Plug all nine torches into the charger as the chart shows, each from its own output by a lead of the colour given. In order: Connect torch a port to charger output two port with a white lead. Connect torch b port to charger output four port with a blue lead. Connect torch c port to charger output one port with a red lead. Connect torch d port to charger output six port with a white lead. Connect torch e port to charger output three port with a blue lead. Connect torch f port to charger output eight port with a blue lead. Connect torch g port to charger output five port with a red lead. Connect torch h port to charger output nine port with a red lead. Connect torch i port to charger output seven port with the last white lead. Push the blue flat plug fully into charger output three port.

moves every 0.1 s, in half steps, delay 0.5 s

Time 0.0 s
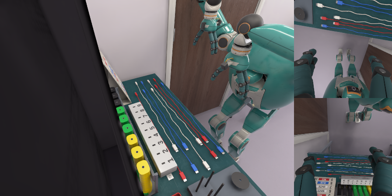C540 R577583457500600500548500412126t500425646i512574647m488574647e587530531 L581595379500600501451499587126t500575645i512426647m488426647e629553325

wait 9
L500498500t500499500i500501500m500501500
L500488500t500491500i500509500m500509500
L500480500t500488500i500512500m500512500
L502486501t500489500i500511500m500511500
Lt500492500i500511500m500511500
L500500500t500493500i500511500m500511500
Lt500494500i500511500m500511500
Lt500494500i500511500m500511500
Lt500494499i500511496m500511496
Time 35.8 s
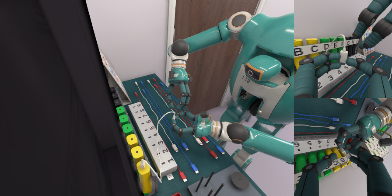C540 R525604362490573433561451437032t500475645i512524647m488525647e543591469 L522617352406507534533496594010t500515629i512487630m488488630e647628317

R496508486500502503500
hold
hold
hold
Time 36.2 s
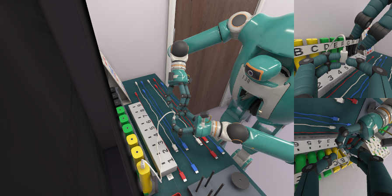C540 R524605360488573433561452437032t500475645i512524647m488525647e543591467 L522617352406507534533496594010t500515629i512487630m488489630e647628317

R499506492503504500500t500504500i500495500m500495500
R498512483506506502500
R495514481t500504500i500495500m500495500
R491516483t500504500i500495500m500495500
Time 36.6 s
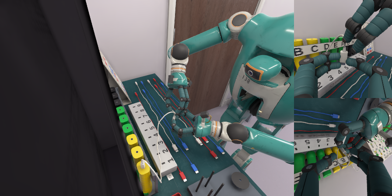C540 R523606358487573433561453436032t500475645i512524647m488525647e543591465 L522617352406507534533496594010t500515629i512487630m488489630e647628317

R490512487t500504500i500495500m500495500
R493506492t500504500i500495500m500495500
R495504496t500504500i500495500m500495500
Rt500504500i500495500m500495500
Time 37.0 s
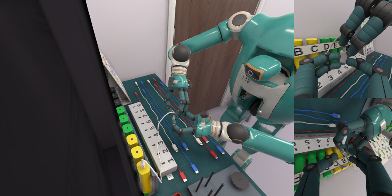C540 R523609355485575436560455433024t500479645i512520647m488520647e543591462 L522617352406507534533496594010t500515629i512487630m488489630e647628317

Rt500504500i500495500m500495500
Rt500504501i500500499m500495500
Rt500504501i500501500m500495500
Rt500505500m500495500
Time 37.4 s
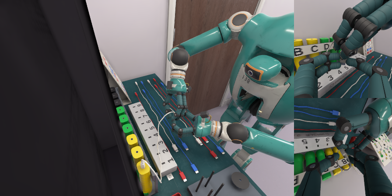C540 R521611354484575436560455433013t500484645i512514647m488515647e543592460 L522617352406507534533496594010t500515629i512487630m488489630e647628317

Rt500506500m500499500
Rt500504498i500496498m500496498
Rt500513494i500488496m500489495
Rt500520489i500482493m500482492
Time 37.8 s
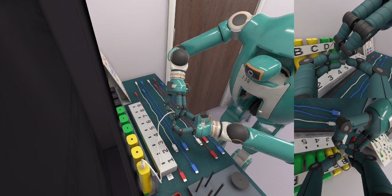C540 R521611353484575436560455433006t500488646i512513647m488509647e543592460 L521617352406507534533496594010t500515629i512487630m488489630e647628317

Rt500520488i500481492m500483492
hold
Rt500516491i500484493m500490495
Rt500511494i500487495m500494497 Lt500493496i500506496
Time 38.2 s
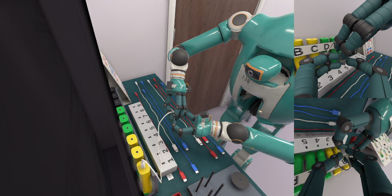C540 R521611354484575436560455433000t500493645i512513647m488506646e543592460 L522617352406507534533496594010t500515629i512487630m488489630e647628317

L501500498t500498499i500502499m500501500
Lt500501500i500499500m500499500
Rt500513493i500486495m500493497 Lt500502500i500498500m500498500
Rt500516491i500484493m500490495 L503500500t500503500i500497500m500496500
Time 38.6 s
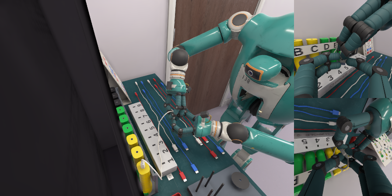C540 R521611354484575436560455433000t500495644i512512647m488501644e543592460 L522617352406507534533496594010t500515629i512487630m488488630e647628317

Rt500519489i500481492m500488494 L512500497t500504500i500496500m500495500
R500500500500502500500t500517491i500483493m500490495 L525500491t500505500i500495500m500493500
R497500495500506500500t500512494i500488495m500495497 L542498482497500498500t500503500m500495500
R494500488498512499500 L557494473494500495500t500501500
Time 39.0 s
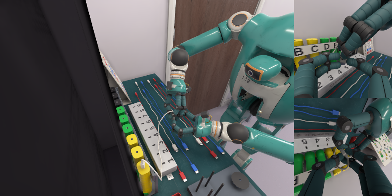C540 R521611353484575436560455433000t500495644i512512647m488501644e543592460 L522617352406507534533496594013t500517629i512486631m488488630e647628317

R486500479497524500500 L564494461489500489500e554492461
R479502471497532500500 L563492453484502482500
R476504463498540499500 L558490446477502474500
R472506461498544499500 L553492440472502471500
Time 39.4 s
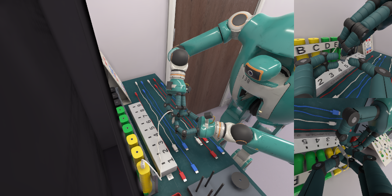C540 R520611353483575436558455432000t500495644i512512647m488501644e543592460 L527617350406508533533497594023t500521629i512481631m488481631e653629316

R472504461497546500500t500515492i500485494m500492496 L548490439471504469500
R472502461497546500500t500513493i500486495m500493497 L547492440470504467500
R474508462497544500500t500516491i500484493m500491496 L548490439470502467500
R476514463497540500500t500519489i500482492m500489494 L548490439469504468500
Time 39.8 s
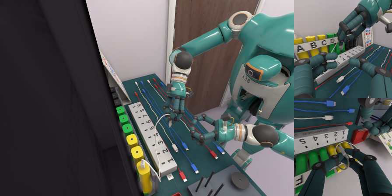C540 R516611347469574440541454421000t500495644i512512647m488501644e543594451 L541616339408525532534505594024t500521629i512480631m488480631e663625305

R479530471498532499500t500522487i500479491m500486493 L547492440469504468500
R486550479498522499500t500524484i500477489m500485491 L547492440469502468500
R493564489499512502500t500523485i500478489m500486492 L542494447472502471500
R497568498t500520488i500480491m500488494 L537492453477502474500
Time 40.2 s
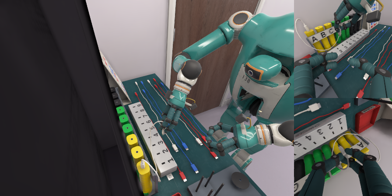C540 R509613338450573454509452413000t500495644i512512647m488501644e545594437 L553614324420555523539519590024t500521629i512480631m488480631e664613289

R499556502500502500500t500514492i500485494m500493497 L529494467483502479500
R500536500t500511494i500488495m500495498 L517496478488502486500
R501518498 L507500488
L502500497
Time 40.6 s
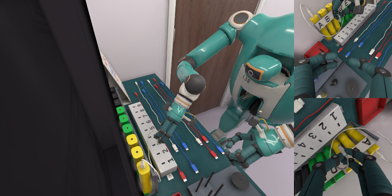C540 R506622334444573462496451413000t500496644i512512647m488500643e549597429 L563613312433573512545528585024t500521629i512480631m488480631e664598278

hold
hold
R502508504501498498500
R505516504502498497500
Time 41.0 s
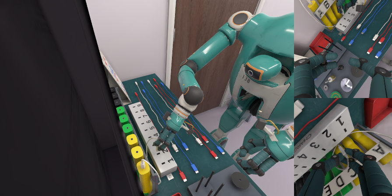C540 R506631334444573462495451413000t500495644i512512647m488500644e552601429 L567612306442581505550531581024t500521629i512480631m488480631e664592274

R506520505505500497500
R506520502505500497500
R502514501502498497500
R496508499
R492506501
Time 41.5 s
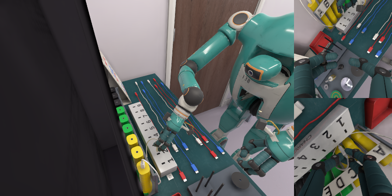C540 R506633335444574462496452413000t500495644i512512647m488500644e552601429 L567612306442581505550531581024t500521629i512480631m488480631e664592274

R493506499
R498506499
R503506500
R502508501
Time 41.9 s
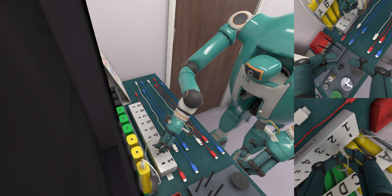C540 R507636335446576463495454411000t500495644i512512647m488500644e552602429 L567612306441581505550531581024t500521629i512480631m488480631e664592274

R499508502t500515492i500485494m500492496
R499510502t500518490i500482492m500490494
R500512503t500520488i500480491m500488493
Rt500522486i500478490m500486492
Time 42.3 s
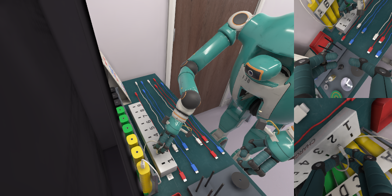C540 R506637335446576463495454411000t500495644i512512647m488500644e553602429 L567612306441581505550531581024t500521629i512480631m488480631e664592274

R498510503t500524484i500476488m500484491
Rt500525483i500474487m500483490
hold
R499510502
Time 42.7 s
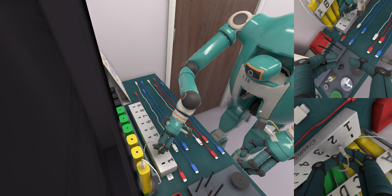C540 R506638335446576463495454412000t500495644i512512647m488500644e553602429 L567612307441581505550531581024t500521629i512480631m488480631e664592274

R498514503498500496500
R495520503495500491500 L498500499
R495522503
R498526503
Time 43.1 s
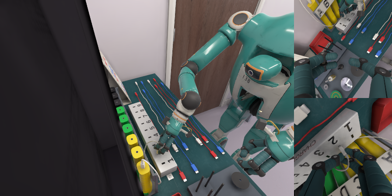C540 R506638335446576463496453412000t500496643i512512647m488499643e553602429 L567612307442581505550530581024t500521629i512480631m488480631e664592274

hold
hold
R498506503
R499498502
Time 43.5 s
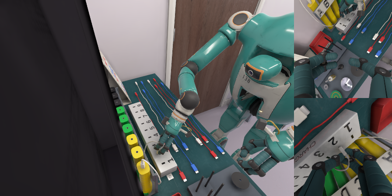C540 R506639335449576460494451413000t500497643i512513647m488499643e553603430 L567612307441581505550531581024t500521629i512480631m488480631e664592274

R499496502
hold
Rt500519489i500478490m500488494
Rt500514493i500482493m500492496
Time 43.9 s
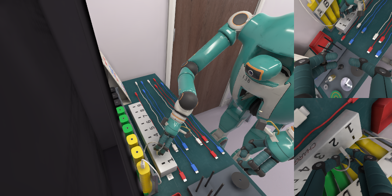C540 R506640335449576460494451413000t500498642i512513647m488499643e553603431 L567613307442581505550530581024t500521629i512480631m488480631e664592274

Rt500512494i500484494m500494497
Rt500510495i500486495m500496498
hold
hold
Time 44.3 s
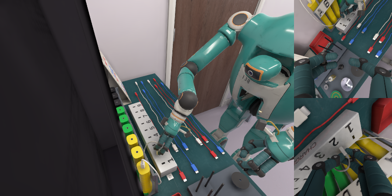C540 R506640335450577461494451413000t500497643i512513647m488499643e553603430 L567612306441581505550531581024t500521629i512480631m488480631e664592274

R499502502t500509495i500487495m500496498 Lt500499500i500501500m500501500
R500504500t500500498i500494497m500504500
Rt500488501i500504499m500515502
R501504498t500483502i500508500m500519503
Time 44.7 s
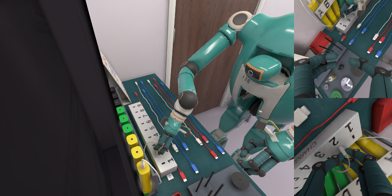C540 R506640335449577461494451413000t500496644i512513647m488500644e553603430 L567612306441581505550531581024t500521629i512480631m488480631e664592274

R501504496i500508499m500522503
R505500494i500506499m500519502
R513492503i500503500m500510501 L498504503498502499500
R519482515t500498500i500501500m500501500 L492506507497504495500
R522472533500502497500i500499500m500497500 L484508513496506492500
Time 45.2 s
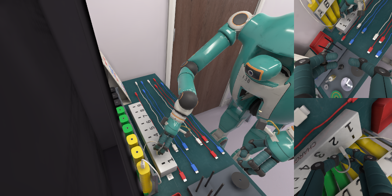C540 R506640335449577461494451413003t500490644i512515647m488505644e553603430 L567612306441581505550531581022t500520629i512481631m488481631e664592274

R523466551498506493500t500505500i500496500m500496500 L479512517496510489500
R513468574495512491500t500505500i500495500m500495500 L474516520494512485500
R501472590494518488500i500495500m500494500 L473518522494514485500
R485478600494520485500m500494500e492504575 L471518523494514485500
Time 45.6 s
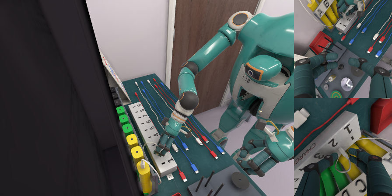C540 R508639335449577461494451413028t500478646i512522646m488525647e553603431 L567613307442581505551531580022t500520629i512481631m488481630e662592274

R477482604494522482500t500506498i500496499m500496499e494500579 L473518522494514482500
R473486609492524481500t500501500i500499500m500498500 L471520523494514482500
R473486606494524482500t500499500m500499500 L471518523494514485500
R473486606494524482500 L473518522494514485500
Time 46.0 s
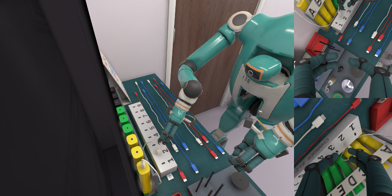C540 R511631349451578462485449415020t500482646i512519647m488521647e552606444 L562616311451587506560529575022t500520629i512481631m488481630e652591276

R473484606494524482500 L473518522494514485500
R474488607495524481500 L471520523492514484500
R473492606495524481500 L471520523492514484500
R473502606499524482500 L472520519494514485500
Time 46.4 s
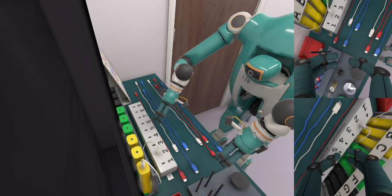C540 R507627372455582465465448422013t500485645i512515646m488517647e552606461 L556620316463593507571523567022t500520629i512481631m488481630e639589280

R475512603503524480500 L476524514496514486500
R477524601509524476500 L481530508496512486500
R475532600513522477500 L486538502494510488500
R475538600514522476500 L489544494496510489500
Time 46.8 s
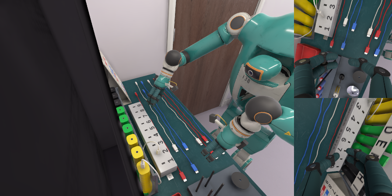C540 R501624396461586469444451433016t500483645i512516646m488516647e555605477 L550625321475597506580517557022t500520629i512481631m488481631e627587286

R475538600514522476500 L493548489497508490500
R476538598513522477500 L494550488496508492500
R476540595513522477500 L496550486496510492500
R480542581512520481500 L494544488496508492500
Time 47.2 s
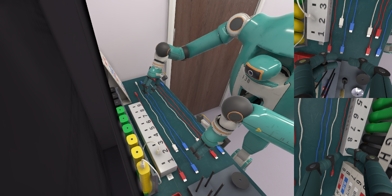C540 R496628419471593478426463444016t500483645i512516646m488516647e557602486 L546631324486599504587510548022t500520629i512481631m488481631e619586292

R485542562510516485500 L496540489496506492500
R490538538507508491500 L498530493498506493500
R495526519504504495500 L498518496
R498514506 L498508499
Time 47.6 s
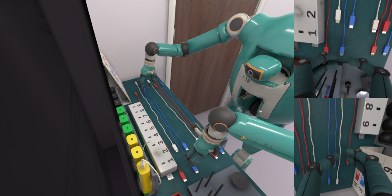C540 R492637442486599491412484455016t500483645i512516646m488516647e557598491 L544642321494600502591504542022t500520629i512481631m488481631e617588295

hold
R500500500 L500500500
hold
R500502500 L500502500
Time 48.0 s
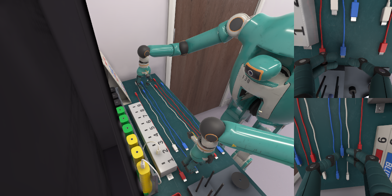C540 R489646454496600498407496463016t500483645i512516646m488516647e556597490 L544649319500600500593500537022t500520629i512481631m488481631e615589298

R502516501500498500500 L502516501
R502530501 L502530504
R502530501500498500500 L500530503e499506504
R500522500 L500524500
R500514500 L501518498
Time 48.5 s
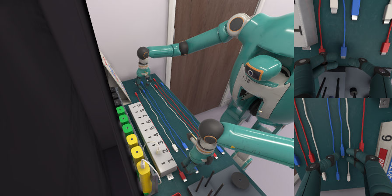C540 R489647454496600498407496464016t500483645i512516646m488516647e557598490 L544650319500600500593500537022t500520629i512481631m488481631e615589298

R500510500t500504500i500496500m500496500 L500514500t500496500i500504500m500504500
R500506500m500495500 L500508500i500505500m500505500
R500506500t500504500i500495500m500495500 L500506500t500496500i500505500m500505500
Rt500504500i500495500m500495500 Lt500497500i500505500m500505500
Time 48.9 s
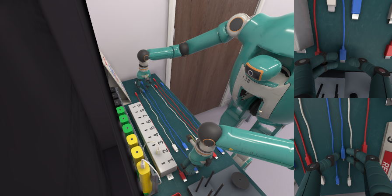C540 R489652455496600498407496462016t500483645i512516646m488516647e558600490 L544656320500600500593500537022t500520629i512481631m488481631e615591299

Rt500499500i500495500m500494500 Lt500502500i500500501m500505500
Rt500505498i500496498m500496498 Li500499500m500505500
Rt500517492i500488494m500488494 Lt500499499i500502499m500501499
Rt500528485i500481490m500481489 Lt500494498i500505498m500502499
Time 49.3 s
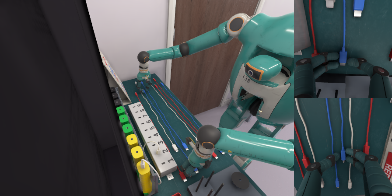C540 R489653455496600498407496462010t500485645i512513646m488513647e558600489 L544658320500600500593500537015t500517629i512485631m488484631e615592300

Rt500530483i500479489m500478488 Lt500490496i500507497m500504498
R498502499 L500500500t500491496i500507497m500505497
R500490497t500528484 L500494500t500491496i500508497m500507497
R499474494499500502500 L500486500
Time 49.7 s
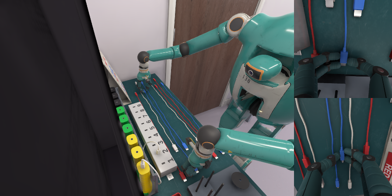C540 R489653455496600498407496462007t500485645i512510646m488510647e558600489 L544658320500600500593500537014t500518629i512486631m488489630e615592300

R501454483493502502500 L498472499i500509496
R502442468485502503500 L500464500t500491495
R502440448477504507500 L500458500
R504442430469506507500 L502454501
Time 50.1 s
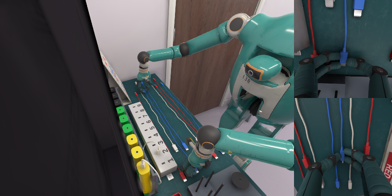C540 R490653455497600498407496462004t500488644i512510646m488509646e558600490 L544658320500600500593500537010t500515629i512487630m488488630e615592300

R506448418464506507500 L503454502503500502500
R506450411460506509500 L509456502506498505500
R508452409460506509500 L513458503511496506500
R505454410460506509500 L515462504514496508500
